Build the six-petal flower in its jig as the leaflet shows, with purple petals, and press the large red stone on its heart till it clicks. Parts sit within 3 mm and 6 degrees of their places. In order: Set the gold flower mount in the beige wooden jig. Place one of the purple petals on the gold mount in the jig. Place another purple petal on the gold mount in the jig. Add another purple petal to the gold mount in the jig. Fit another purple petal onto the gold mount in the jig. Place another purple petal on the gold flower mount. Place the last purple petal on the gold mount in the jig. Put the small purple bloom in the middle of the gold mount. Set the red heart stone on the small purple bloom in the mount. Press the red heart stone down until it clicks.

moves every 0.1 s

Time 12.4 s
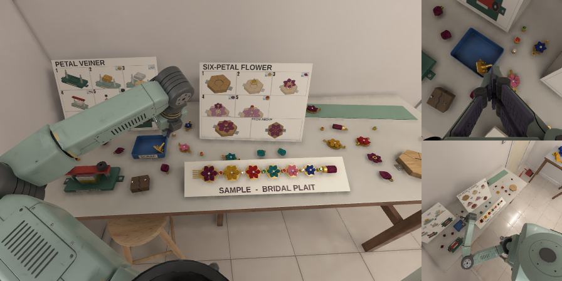C545 R461610370470588537579502561000e413571286

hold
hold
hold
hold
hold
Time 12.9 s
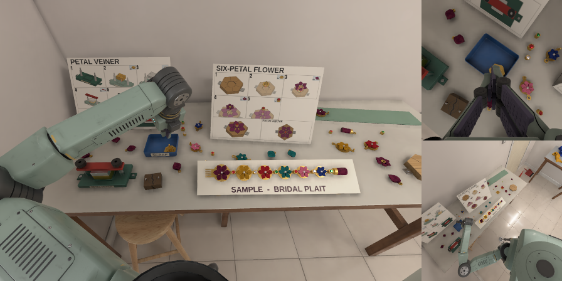C545 R461611370472588537579500561000e415572286

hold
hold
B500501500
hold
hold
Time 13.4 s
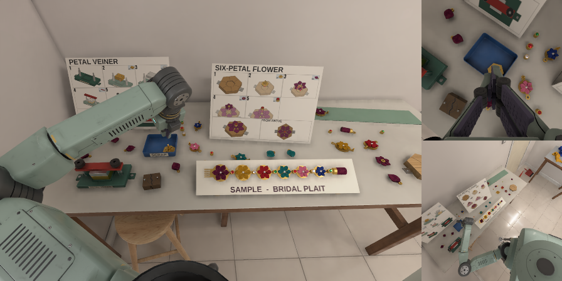C545 R461611369471588537579500561000e414572286

hold
hold
R498501506499507500536
R497502512499514499500
R496505514499517499500
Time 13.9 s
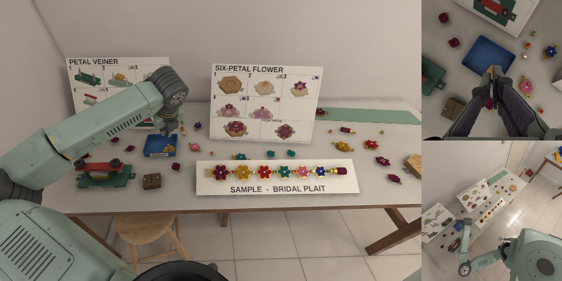C545 R461611372476589539585500553006e414572285

R496508512499517499500
R497511510498517499500
R497512508498517499500
R499514506499518499500
R499514504499517500500
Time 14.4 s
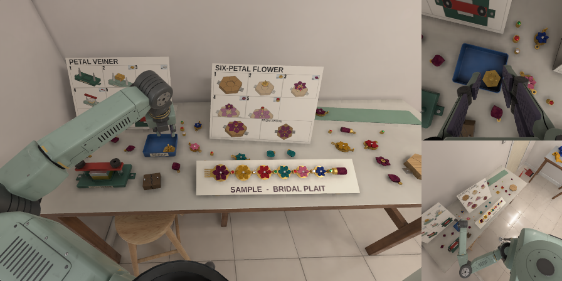C545 R459617377490590542597500524036e412578281

R499514502499517500500
R499514501499515500500
R500509501499510500500
hold
R500500500
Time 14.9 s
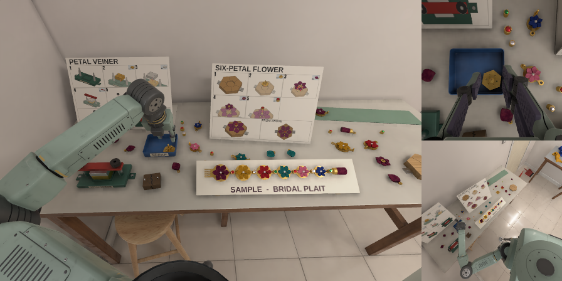C545 R459622378499591541600500503036e411582279

hold
R500502500500500500480
R500510500
R500518499
R500520499
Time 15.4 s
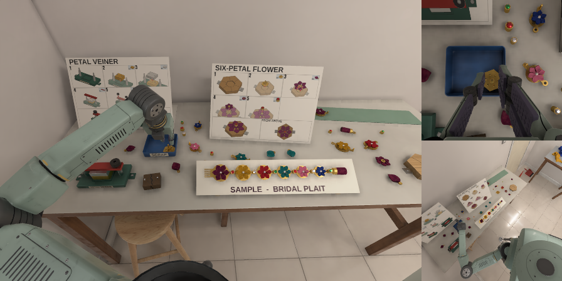C545 R459627378499591541600500503018e410584278

R500518499
R500513500
R500509500
R500504500
hold
